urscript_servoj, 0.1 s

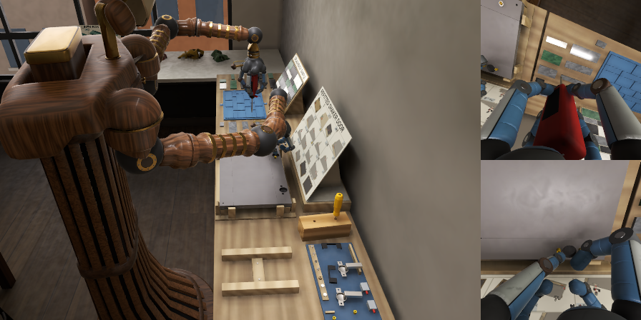R joints -19 73 -78 53 69 -88 34, 657 317 103, 1 0 -100, 81 58 1, 15, tips 0 0 179, 34 0 132, 0 34 132, -34 0 132. L joints 79 102 -99 89 102 -82 -26, 619 644 281, -2 -1 -100, -83 56 1, 35, tips 0 29 177, 30 -3 177, 2 -26 177, -26 -2 176. Torso joints 401. Base. Camera 181 -1121 1097, 17 80 -57, 98 -21 -1
servoj([-0.3327, 1.2695, -1.3623, 0.9198, 1.1974, -1.5411, 0.6021]) # right
rq_move(236) # right
set_thumb([0.000, 0.000, 0.179]) # right
set_index([0.034, 0.000, 0.132]) # right
set_middle([0.000, 0.034, 0.132]) # right
set_ring([-0.034, 0.000, 0.132]) # right
servoj([1.3722, 1.7801, -1.7339, 1.5611, 1.7877, -1.4239, -0.4455]) # left
rq_move(209) # left
set_thumb([0.000, 0.029, 0.177]) # left
set_index([0.030, -0.003, 0.177]) # left
set_middle([0.002, -0.026, 0.177]) # left
set_ring([-0.026, -0.002, 0.176]) # left
set_torso([0.401])
set_base([0.000, 0.000, 0.0000])

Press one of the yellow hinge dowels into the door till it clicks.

servoj([-0.3234, 1.2530, -1.3652, 0.9285, 1.1889, -1.5333, 0.6011]) # right
set_ring([-0.034, 0.000, 0.133]) # right
servoj([1.3730, 1.7809, -1.7329, 1.5605, 1.7884, -1.4249, -0.4467]) # left
rq_move(228) # left
set_thumb([-0.001, 0.005, 0.163]) # left
set_index([-0.005, -0.004, 0.156]) # left
set_middle([0.004, 0.009, 0.154]) # left
set_ring([0.008, -0.002, 0.154]) # left
set_base([0.000, 0.000, 0.0003])
